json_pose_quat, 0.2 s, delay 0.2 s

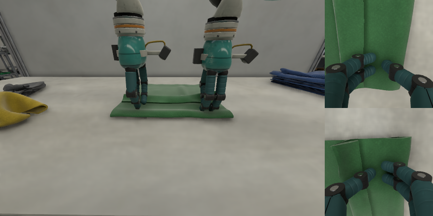R 474 -116 823, 7 -1 -100, -100 4 -8, 8, tips 0 -13 145, 12 12 146, -12 12 146. L 477 65 830, 7 -1 -100, -100 5 -7, 8, tips 0 13 145, 12 -13 147, -12 -12 147. Base. Head 0 25. Camera 188 0 943, 91 0 -42, 0 -100 0
{"right": {"position": [0.474, -0.116, 0.823], "rotation": [0.022, -0.693, 0.720, -0.031], "gripper": 0.008, "thumb": [0.000, -0.013, 0.145], "index": [0.012, 0.012, 0.146], "middle": [-0.012, 0.012, 0.146]}, "left": {"position": [0.477, 0.065, 0.830], "rotation": [0.024, -0.689, 0.724, -0.027], "gripper": 0.008, "thumb": [0.000, 0.013, 0.145], "index": [0.012, -0.013, 0.147], "middle": [-0.012, -0.012, 0.147]}, "base": [0.000, 0.000, 0.000], "head": [0.001, 0.435]}

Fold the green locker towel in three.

{"right": {"position": [0.474, -0.116, 0.821], "gripper": 0.009, "thumb": [0.000, -0.013, 0.146], "index": [0.012, 0.013, 0.147], "middle": [-0.012, 0.012, 0.147]}, "left": {"position": [0.478, 0.065, 0.827], "rotation": [0.023, -0.690, 0.723, -0.026], "thumb": [0.000, 0.013, 0.146], "index": [0.012, -0.012, 0.146]}, "head": [0.001, 0.434]}
